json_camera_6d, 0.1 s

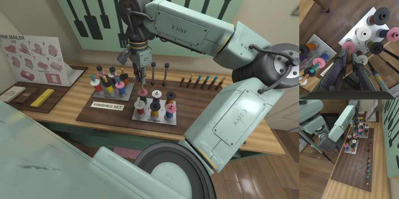R -37 -92 461, 0 62 79, 61 62 -49, 11. Base. Head 26 52. Camera 515, 0 -62 -79
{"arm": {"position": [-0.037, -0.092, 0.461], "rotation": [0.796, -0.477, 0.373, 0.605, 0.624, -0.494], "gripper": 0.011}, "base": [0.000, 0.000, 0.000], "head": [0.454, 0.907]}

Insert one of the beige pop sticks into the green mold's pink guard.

{"arm": {"position": [-0.036, -0.069, 0.491], "rotation": [0.796, -0.475, 0.374, 0.605, 0.626, -0.492], "gripper": 0.000}, "base": [0.000, 0.000, 0.000], "head": [0.453, 0.907]}
